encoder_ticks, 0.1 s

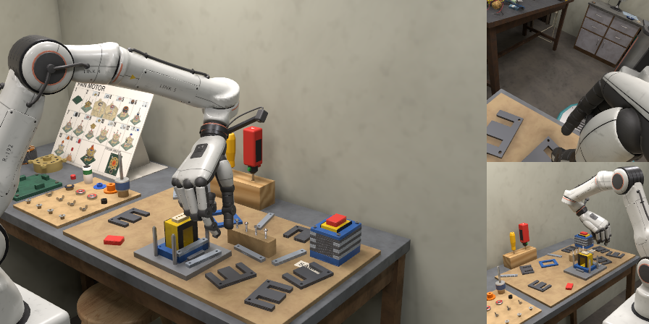R joints 17 23 90 -67 122 127, 478 -263 937, 2 -28 -96, -100 -5 -1, 10, tips 22 44 177, 22 89 178, 9 62 105, -14 57 94, -30 55 85. Torso joints 407. Base. Camera -415 -1049 1496, 73 59 -33, 62 -78 -2
2237,2310,3072,1288,3434,3497,10,22,44,177,22,89,178,9,62,105,-14,57,94,-30,55,85,407,0,0,2048

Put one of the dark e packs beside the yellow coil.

2268,2324,3121,1268,3290,3607,6,22,48,176,23,84,178,9,62,105,-14,57,94,-30,55,84,407,0,0,2048
